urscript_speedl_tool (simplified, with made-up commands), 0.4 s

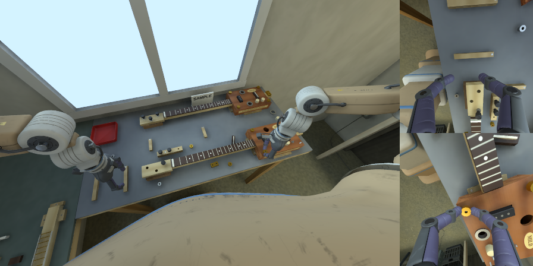R 311 578 267, 0 100 0, 15 0 99, 14, tips 0 -16 146, 0 14 146. L -313 544 140, 0 100 0, -25 0 97, 47, tips 0 32 146, 0 -32 146. Base. Head -14 57. Camera 646, 0 84 54, 100 0 0

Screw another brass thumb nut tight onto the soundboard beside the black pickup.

right: speedl(in_tool([0.000, 0.000, 0.000, 0.01, 0.00, -1.02]), a=5)
right: rq_move(209)
right: set_thumb([0.000, -0.020, 0.003])
right: set_index([0.000, 0.025, 0.005])
left: speedl(in_tool([0.000, 0.000, 0.000, 0.00, 0.00, 0.00]), a=5)
left: rq_move(159)
left: set_thumb([0.000, 0.000, 0.000])
left: set_index([0.000, 0.000, 0.000])
set_base([0.000, 0.000, 0.000])
set_head([0.00, 0.00])
